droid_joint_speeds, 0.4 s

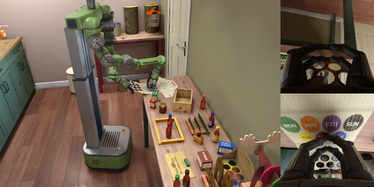R joints -31 23 36 27 130 141 -134, 438 35 844, -38 -14 -91, 35 -94 0, 0, tips 17 -6 145, 18 4 145, -18 5 146, -18 -5 146. L joints -76 -27 16 101 99 110 151, 308 22 808, 69 19 -70, -32 94 -7, 15, tips 18 15 131, 18 -16 130, -18 -16 131, -18 16 131. Torso joints 759. Base. Camera 567 -1768 1879, -10 85 -52, 99 9 -4

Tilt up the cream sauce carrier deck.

[0.00, 0.00, 0.00, 0.00, 0.00, 0.00, 0.00, 1.00, 0.000, 0.000, 0.000, 0.000, 0.000, 0.000, 0.000, 0.000, 0.000, 0.000, 0.000, 0.000, 0.17, -0.08, 0.06, 0.13, -0.29, -0.10, -0.13, 0.88, 0.000, 0.000, 0.000, 0.000, 0.000, 0.000, 0.000, 0.000, 0.000, 0.000, 0.000, 0.000, 0.000, 0.000, 0.000, 0.000]
